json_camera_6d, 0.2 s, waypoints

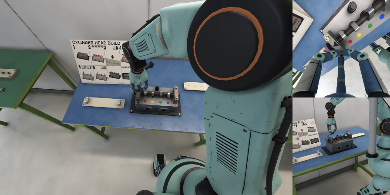R -37 -50 646, 1 49 87, 25 84 -48, 8, tips 0 -12 146, 11 6 146, -11 6 146. Base. Camera 736, 0 -49 -87
{"arm": {"position": [-0.037, -0.050, 0.646], "rotation": [0.969, -0.220, 0.114, 0.248, 0.843, -0.478], "gripper": 0.008, "thumb": [0.000, -0.012, 0.146], "index": [0.011, 0.006, 0.146], "middle": [-0.011, 0.006, 0.146]}, "base": [0.000, 0.000, 0.000]}

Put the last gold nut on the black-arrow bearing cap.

{"arm": {"position": [-0.045, -0.035, 0.646], "rotation": [0.931, -0.321, 0.173, 0.364, 0.806, -0.467], "gripper": 0.000, "thumb": [0.000, -0.004, 0.142], "index": [0.001, 0.000, 0.140], "middle": [-0.001, 0.001, 0.140]}, "base": [0.000, 0.000, 0.000]}
